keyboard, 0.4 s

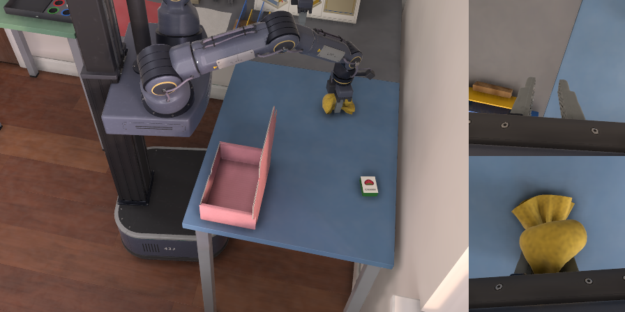R 352 1244 1219, 0 100 0, 12 0 -99, 22. L 238 1084 1473, 0 100 0, -5 0 -100, 30. Base. Camera 1257, 0 78 63, 100 0 0

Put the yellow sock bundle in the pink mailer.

R> x11
